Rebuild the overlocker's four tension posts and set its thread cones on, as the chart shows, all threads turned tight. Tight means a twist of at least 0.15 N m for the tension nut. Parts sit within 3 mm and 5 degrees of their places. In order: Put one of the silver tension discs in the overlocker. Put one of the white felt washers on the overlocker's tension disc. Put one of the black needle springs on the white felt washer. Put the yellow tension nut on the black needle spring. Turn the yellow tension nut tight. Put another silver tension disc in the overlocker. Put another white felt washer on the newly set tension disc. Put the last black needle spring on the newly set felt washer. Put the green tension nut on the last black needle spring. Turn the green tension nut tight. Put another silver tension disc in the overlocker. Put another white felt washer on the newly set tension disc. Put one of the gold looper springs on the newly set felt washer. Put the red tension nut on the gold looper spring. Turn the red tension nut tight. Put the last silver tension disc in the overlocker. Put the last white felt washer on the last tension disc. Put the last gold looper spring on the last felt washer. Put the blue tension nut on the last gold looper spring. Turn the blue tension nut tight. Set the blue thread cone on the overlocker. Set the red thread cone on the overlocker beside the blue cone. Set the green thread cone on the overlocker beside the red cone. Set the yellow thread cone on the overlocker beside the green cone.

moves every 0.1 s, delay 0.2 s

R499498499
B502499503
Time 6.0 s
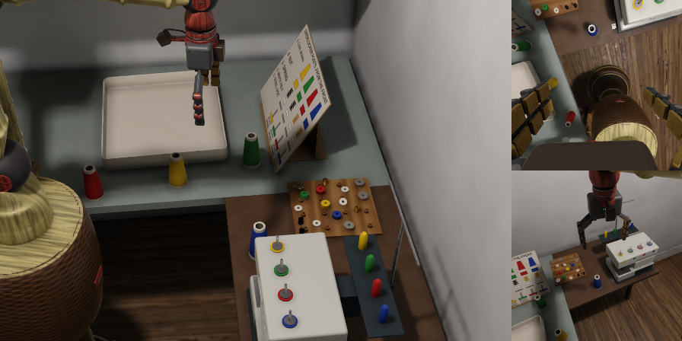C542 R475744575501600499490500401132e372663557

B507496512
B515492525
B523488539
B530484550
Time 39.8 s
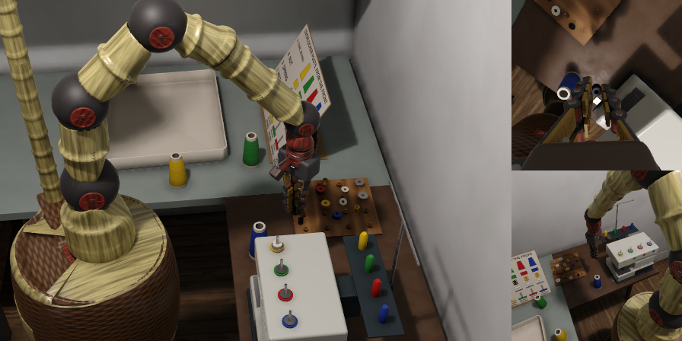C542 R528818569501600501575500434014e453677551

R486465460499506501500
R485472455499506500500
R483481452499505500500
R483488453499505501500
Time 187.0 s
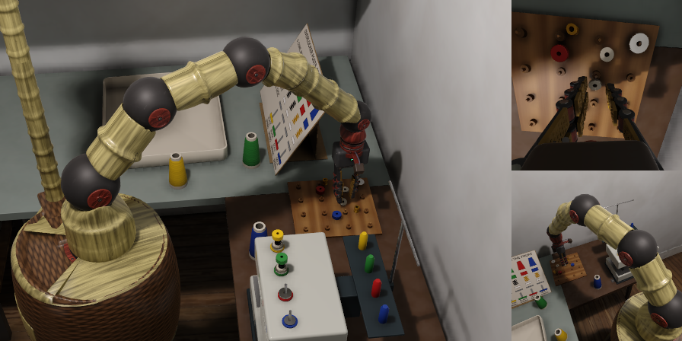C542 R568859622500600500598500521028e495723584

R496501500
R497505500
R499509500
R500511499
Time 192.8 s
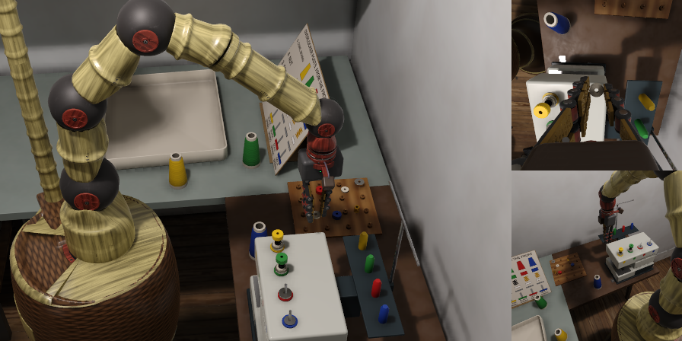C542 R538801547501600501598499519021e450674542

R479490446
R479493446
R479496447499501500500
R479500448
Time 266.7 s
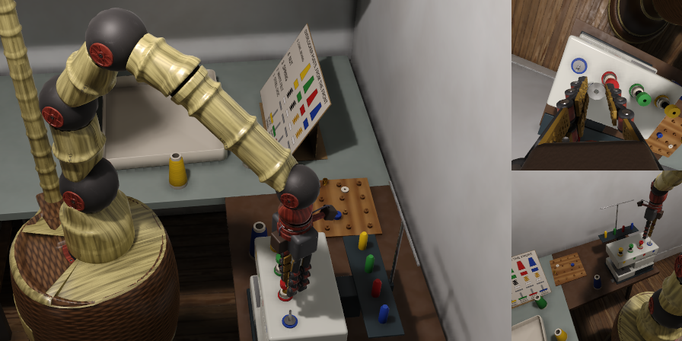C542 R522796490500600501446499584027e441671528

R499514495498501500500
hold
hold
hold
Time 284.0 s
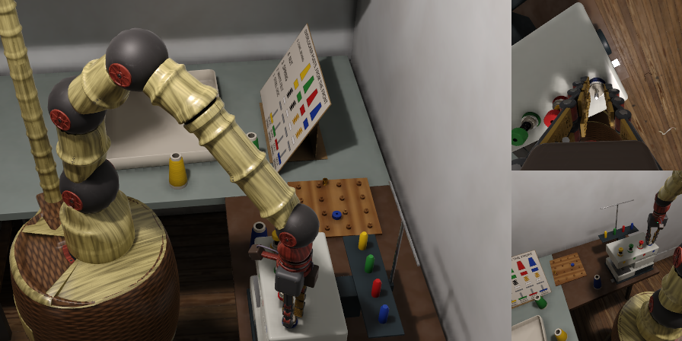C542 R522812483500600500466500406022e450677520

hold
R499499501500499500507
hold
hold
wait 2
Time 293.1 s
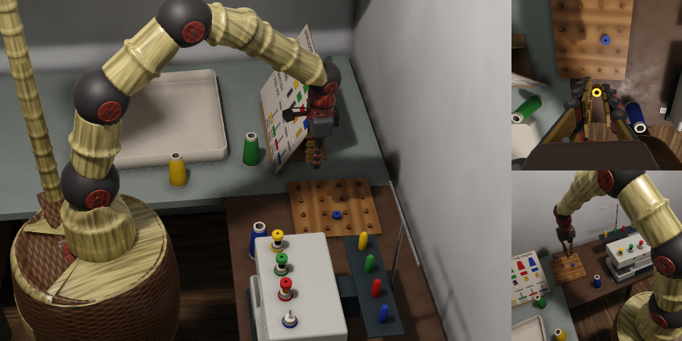C542 R542815606499600507515507401014e466686567

R481480445
R482480445499501501500
R482479445
R483479444
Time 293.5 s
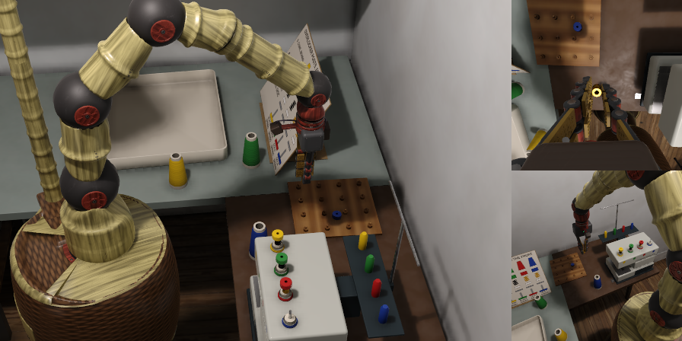C542 R534807584500600506515506401014e454677555

R483479444
R484480444498500500500
R485482444498501500500
R486485443
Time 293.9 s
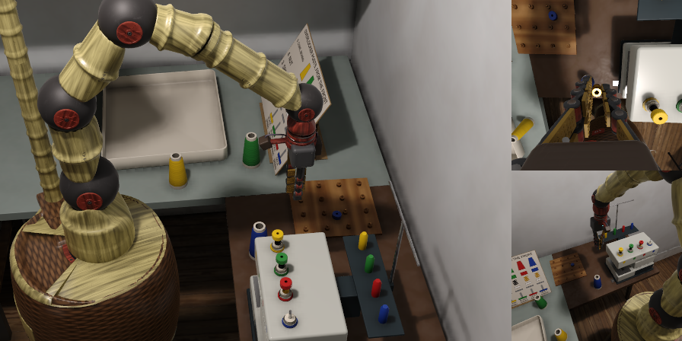C542 R527799562500600506514506401014e443672546

R487489442
R488493441
R490497440
R492499439498501500500
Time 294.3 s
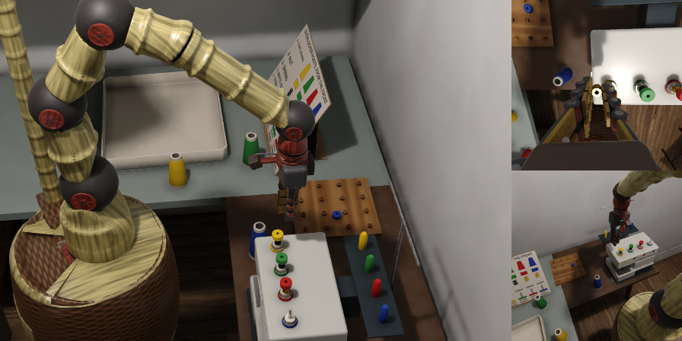C542 R522794539500600505513505401014e434669540

R497499439
R500499439
R503499439
R505500439498500500500
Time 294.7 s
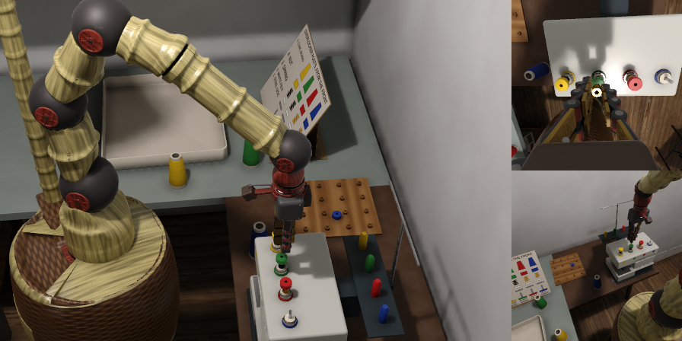C542 R520794515500600505512505401014e433669535

R505501440
R504504445
R503511461498501500500
R502517480
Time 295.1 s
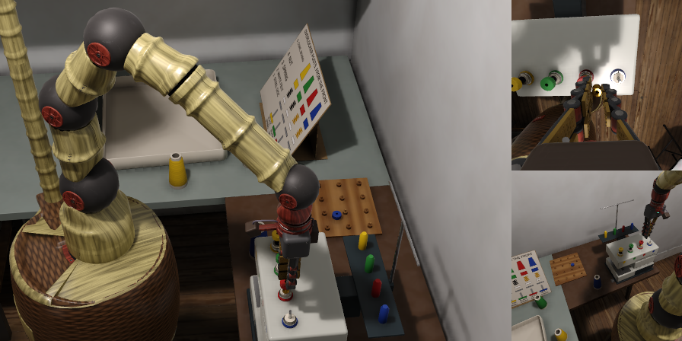C542 R521794493500600504512504401014e440671527

R500513494
R499505499
R499499500
hold
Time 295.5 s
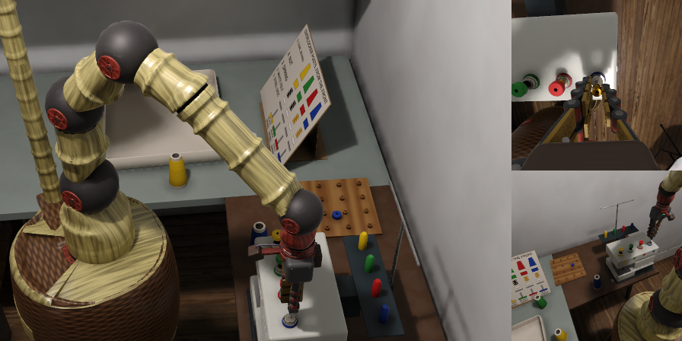C542 R523800482499600503511503401014e445674522

hold
hold
hold
R498498502
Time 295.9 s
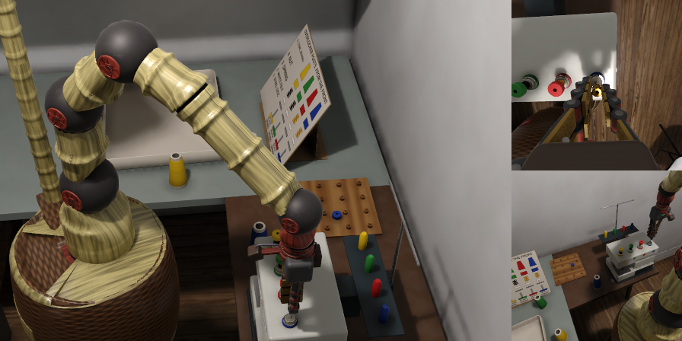C542 R523800482500600502511502401014e445674522

hold
hold
hold
R498500501
R498502501
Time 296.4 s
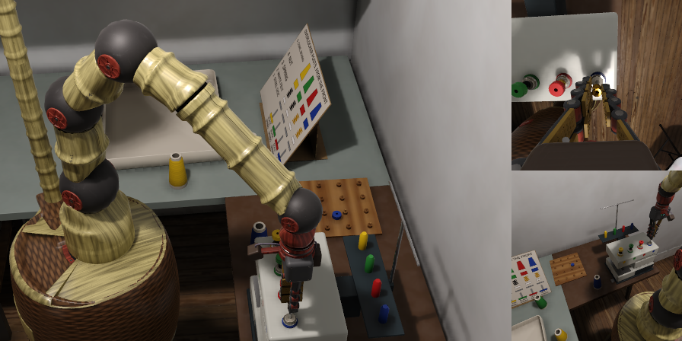C542 R522800483500600502511502401014e445674522

R498504501
R498505500
R498507500
R499508500
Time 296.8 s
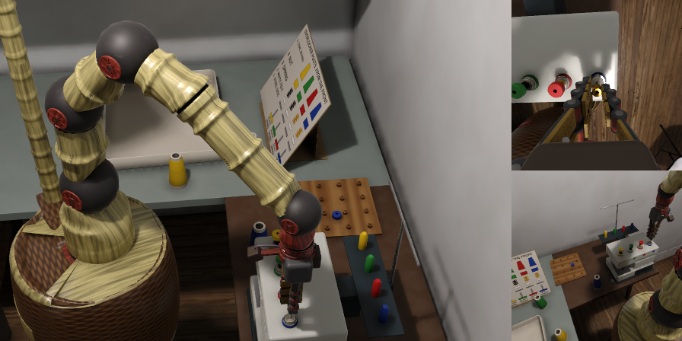C542 R522802483500600502511502401014e446674522

R499511501
R499511501
R498509501
R498505500
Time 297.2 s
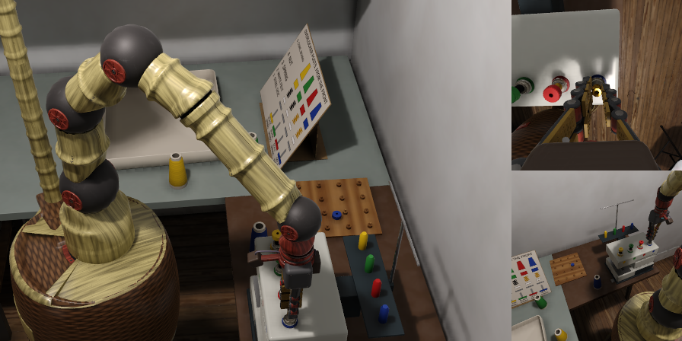C542 R522806483499600502511502401014e447675521

hold
hold
hold
hold
R499499501500500500507
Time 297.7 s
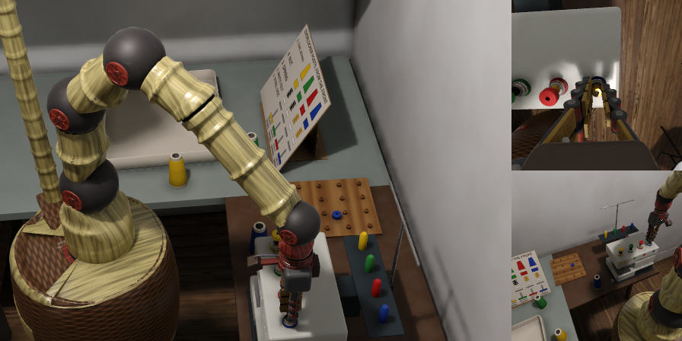C542 R522808483500600502511502401014e449676520

hold
hold
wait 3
R498498500
hold
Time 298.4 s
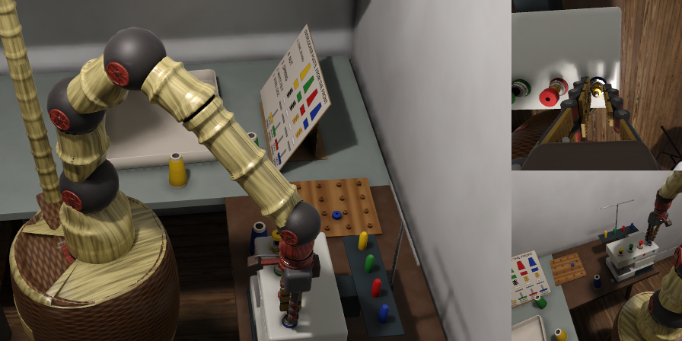C542 R522809483499600502511502401021e449676520

hold
hold
R499485501
R500471503500498500510
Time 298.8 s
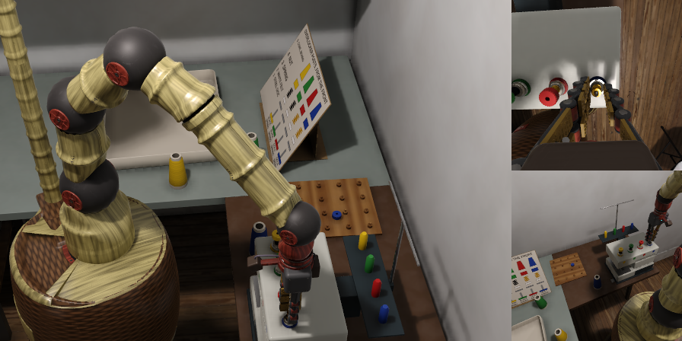C542 R522808483500600502511502401021e449676520

R503464515500492499500
R507470529500484500500
R512481544500476500500
R516493552500472500500
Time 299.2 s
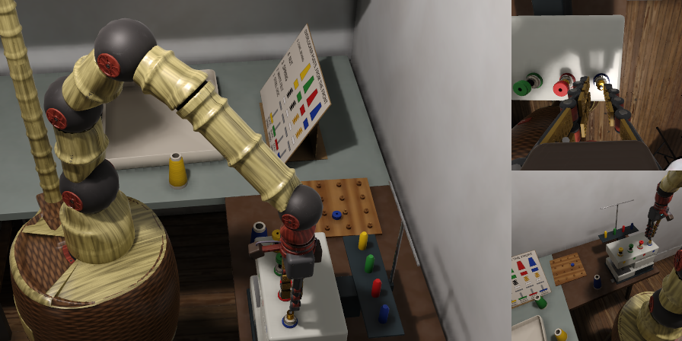C542 R523798486500600502518502402021e445674523

R517499556500470500500
R516500556500469500500
R516501556501468499500
R515503556501468499500
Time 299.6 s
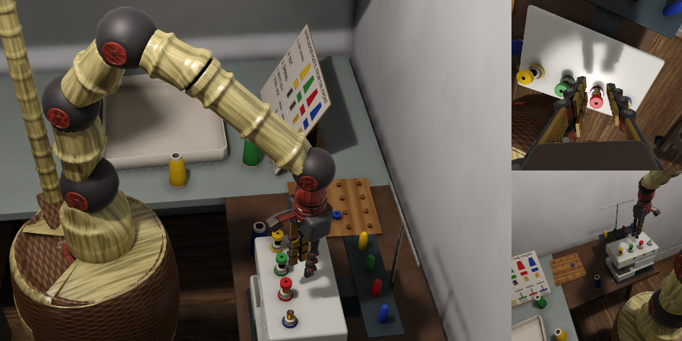C542 R530796507499600501554501416031e444672530

R516506556501469499500
R516508556501469499500
R516511556501469500500
R516512555501469500500
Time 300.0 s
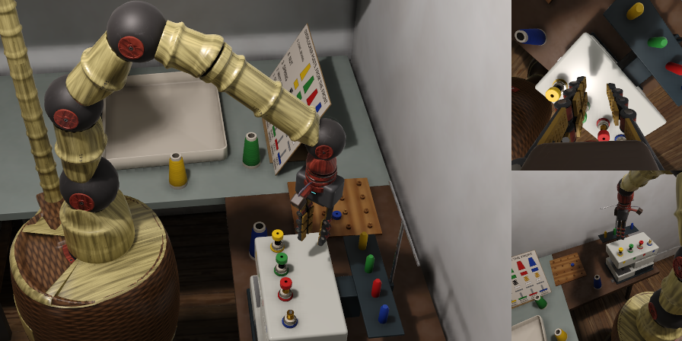C542 R537798530499600500585501447031e448673537

R516514555501469499500
R516516553502468499500
R515522551502468499500
R514529548502468499500
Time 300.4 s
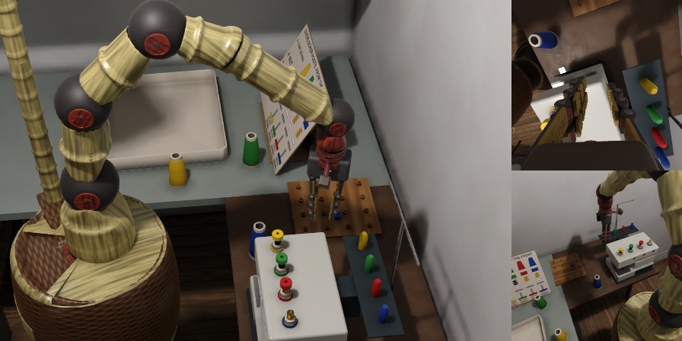C542 R544803553498600499599501488031e456677544

R513535544501468499500
R512539541501469499500
R511541540501469499500
R511541540502469499500
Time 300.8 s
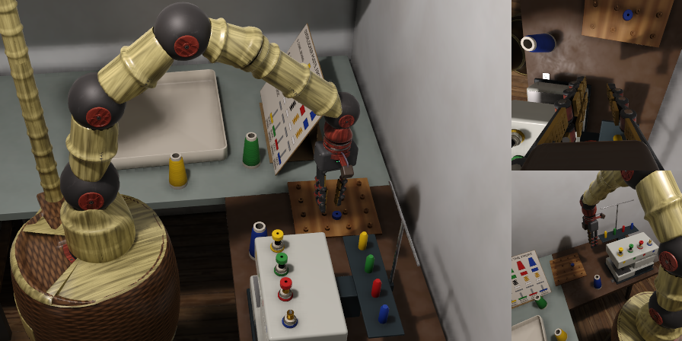C542 R550815572499600499594502533031e466683552

R512541539502469499500
R512542539501469499500
R512542539501469499500
R512542539502469499500
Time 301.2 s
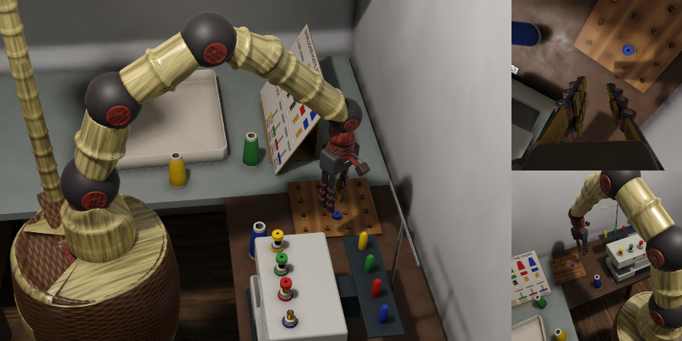C542 R555832588499600499572501569031e478694562

R511542537502470499500
R510541533501473499500
R506536521501483499500
R503529510501492499500
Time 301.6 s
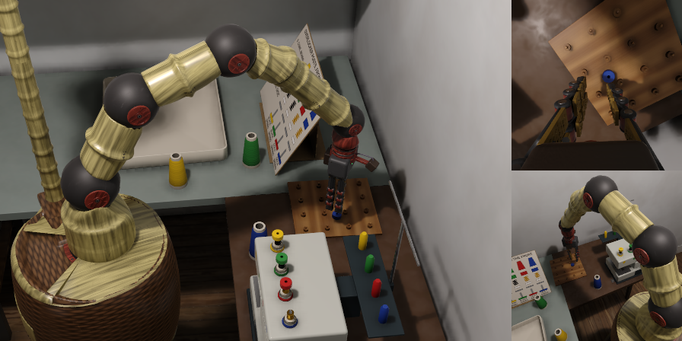C542 R560849604499600499537501593031e487708573

R500517501
hold
R500499498501500499500
hold
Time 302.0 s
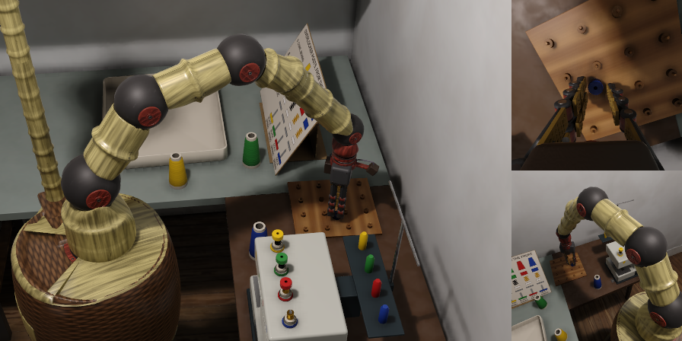C542 R561860609500600499526501597031e492717578

hold
R499500498
R499501498
R499506498
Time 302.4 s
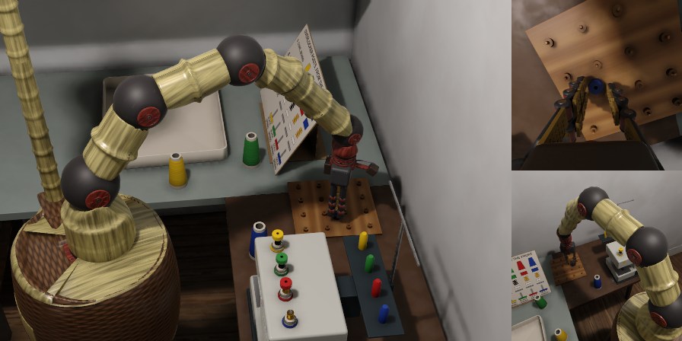C542 R561860609500600500526500597031e492717578

R499509499
R499509499
R500504500
hold
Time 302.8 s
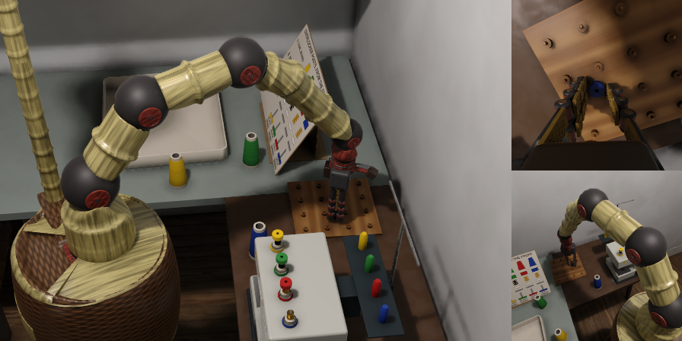C542 R561863608500600500526500597031e493719578

hold
R499498499500500500490
hold
hold
hold
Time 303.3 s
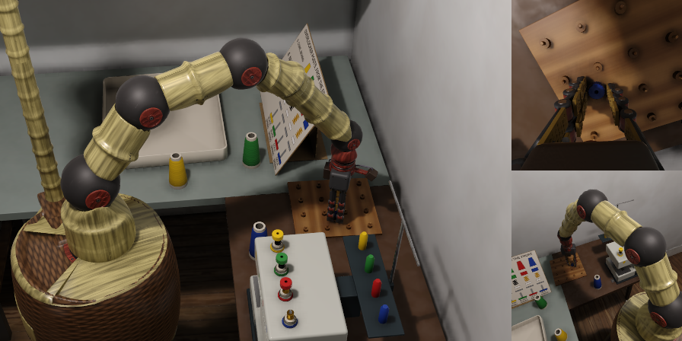C542 R561864608500600500526500597031e493720578

hold
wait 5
R500498498
hold
Re505501501
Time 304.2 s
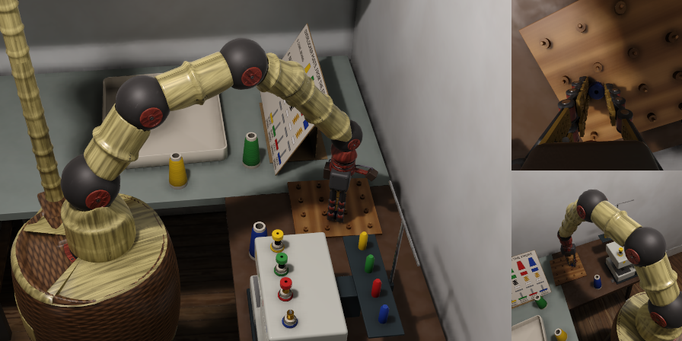C542 R561864608500600500526500597024e493720578

hold
hold
hold
R499485499
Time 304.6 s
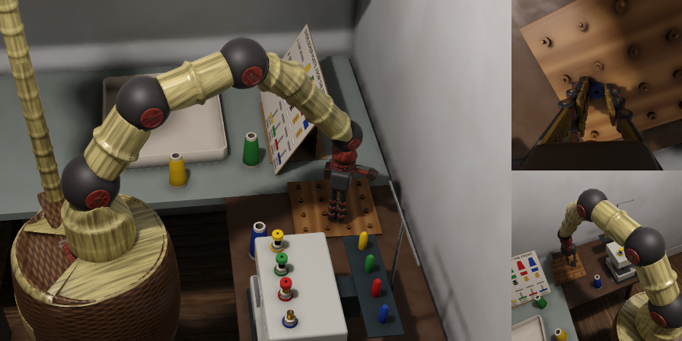C542 R561864608500600500526500597024e494719578

R499470497
R498454492500501500500
R494450483500502500500
R491450473500503500500
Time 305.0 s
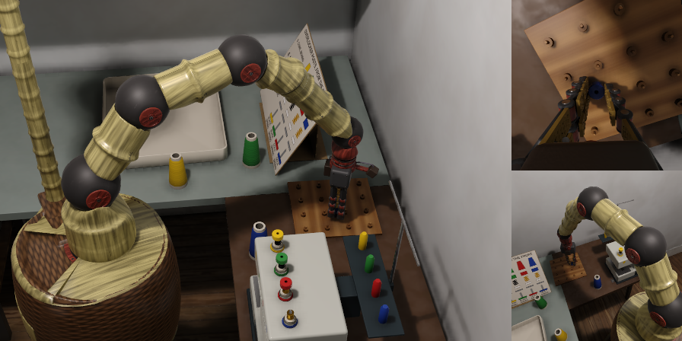C542 R561859608500600500526500597024e492716577

R488455464500504501500
R487458459500505501500
R487459458500505501500
R487458458500505501500
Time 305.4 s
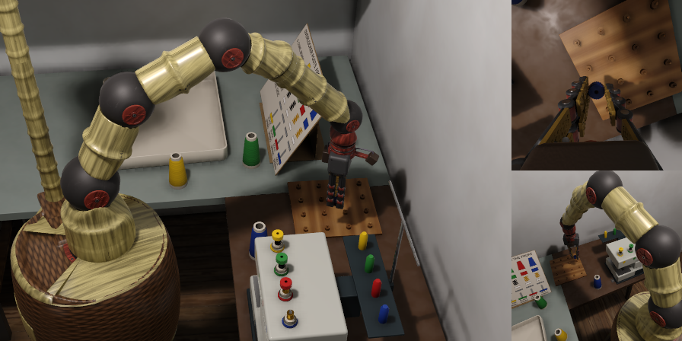C542 R558840598501600500530499596024e483701569

R486458458499505501500
R486458459499505501500
R486458459499505501500
R487460457499505501500
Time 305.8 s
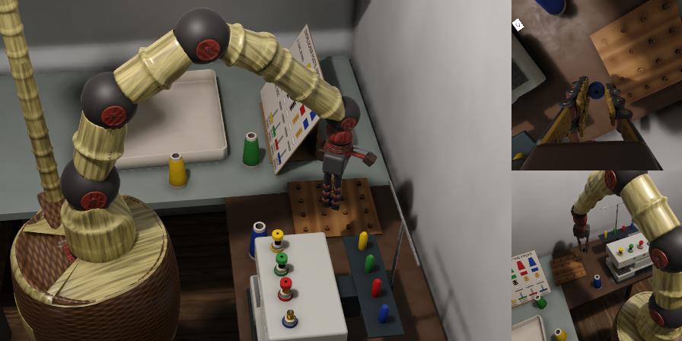C542 R553824582501600501536499593024e473689558

R486462455499505501500
R485468452499505500500
R484473450499505500500
R482480447500505501500
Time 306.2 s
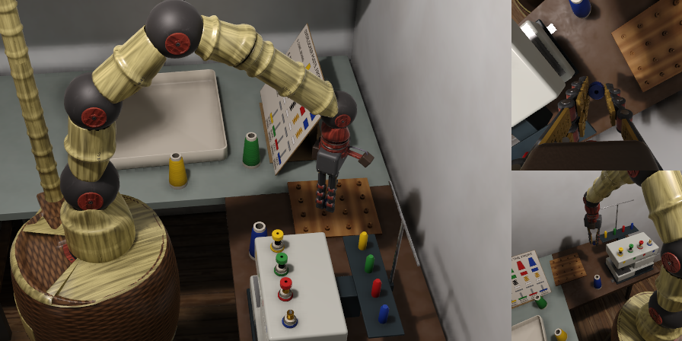C542 R547808564500600501543499590024e461680549

R482484445500505501500
R482487444499505501500
R482487445499505500500
R481489445499505500500
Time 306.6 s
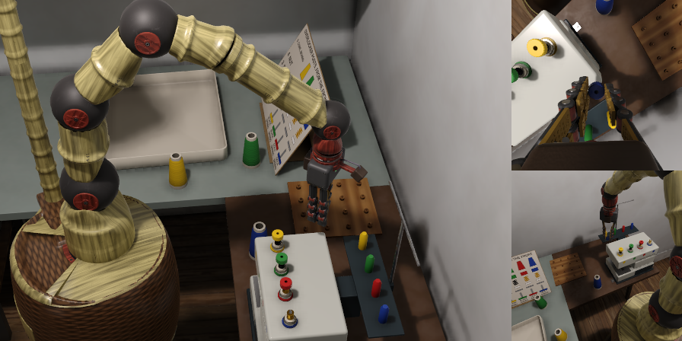C542 R541800543500600501549499587024e452674541

R481490444499505500500
R481493444499505501500
R482494444499505501500
R482497444499505500500
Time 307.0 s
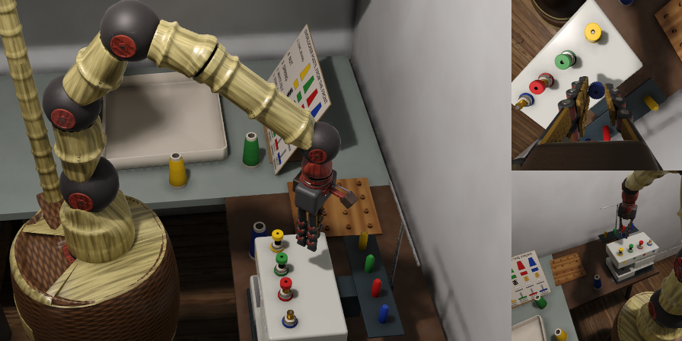C542 R533795521501600501555499583024e445672535

R482499444499505500500
R481501445498505500500
R483504450498504501500
R488512465499503500500
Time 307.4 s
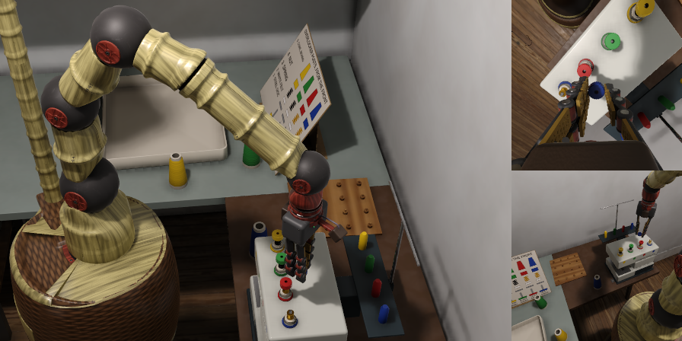C542 R527794498501600502561498579024e442671529

R493518482499502500500
R497514495
hold
hold
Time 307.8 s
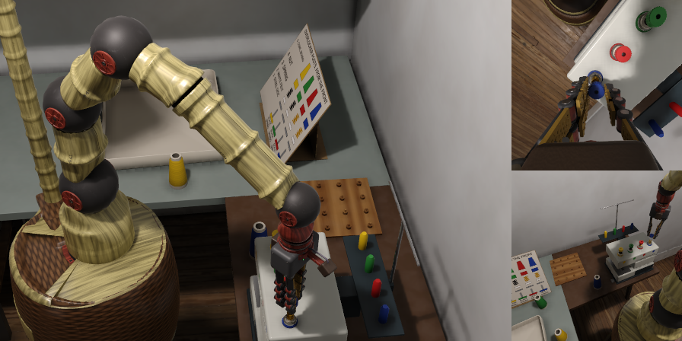C542 R522799483500600501565499576024e444673523

hold
hold
hold
hold
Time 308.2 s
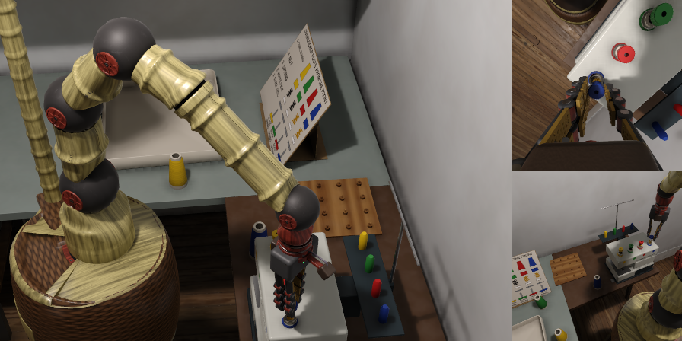C542 R522800483500600500565500576024e444673523

R498499501
R498499502
hold
hold
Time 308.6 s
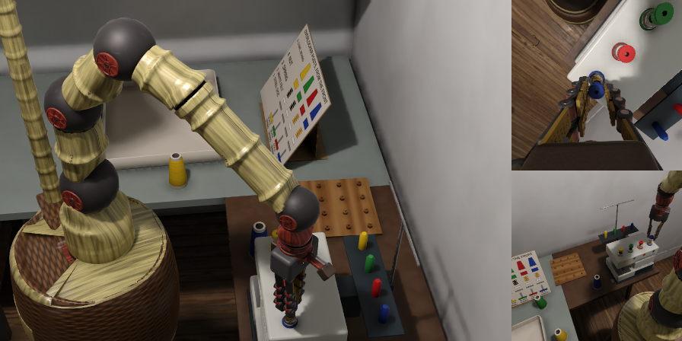C542 R522800483500600500565500576024e444673523

hold
R498500500
R498501500
R498504501
R498505501
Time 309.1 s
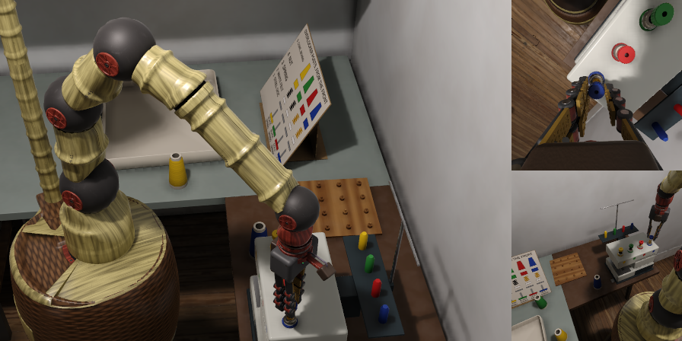C542 R522801483500600500565500576024e444673523

R498505501
R499503500
hold
hold
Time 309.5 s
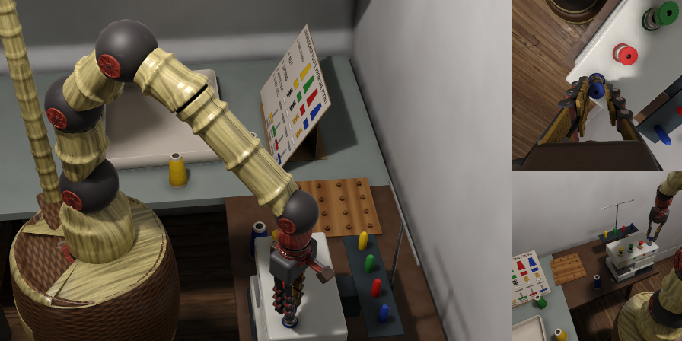C542 R522803483500600500565500576025e445674523

R499500500500523500500
R499500501500546500500
R499500500500559501500
R499500500500560501500
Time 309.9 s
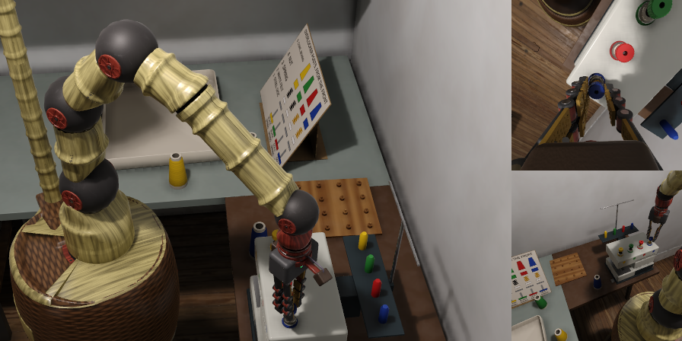C542 R522803483500600500578500562024e446674523

R499500500500560501500
R499500500499560500500
R499500500499561500500
R499500500500561500500
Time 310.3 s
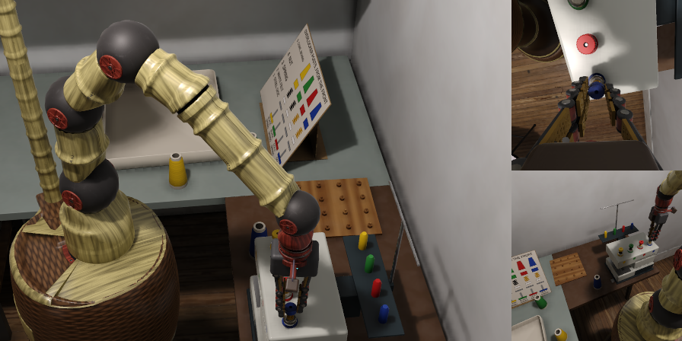C542 R522803483500600500599500484024e446674522

R499500500500560501500
R499500500500560501500
R499500500500560501500
R499500500500560500500
